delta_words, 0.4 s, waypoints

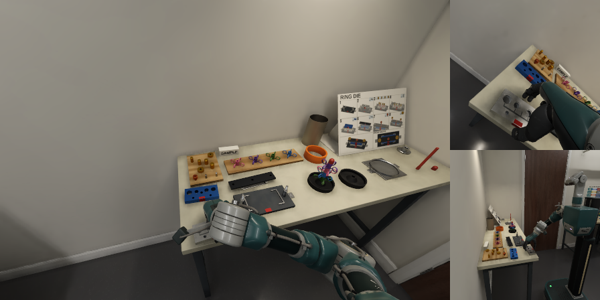R -39 526 274, -1 100 0, -31 0 95, 68, tips 15 6 125, 24 89 126, 6 89 125, -10 41 66, -21 39 59. Base. Head -11 38. Camera 552, 0 62 79, 100 0 0

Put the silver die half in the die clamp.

R down 10 tipaway 0 close 13t500504499i500497499m500496500r500500500l500500500 B500500500 E501500
